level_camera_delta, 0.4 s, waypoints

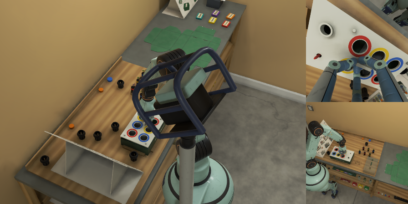R -5 1347 1164, -1 100 -4, -43 -5 -90, 4, tips 0 -8 145, 10 5 146, -10 5 146. Base. Camera 2313, 1 72 69, 100 -2 0

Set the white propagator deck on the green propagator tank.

R501515499500500500502t500514492i478489485m522490485
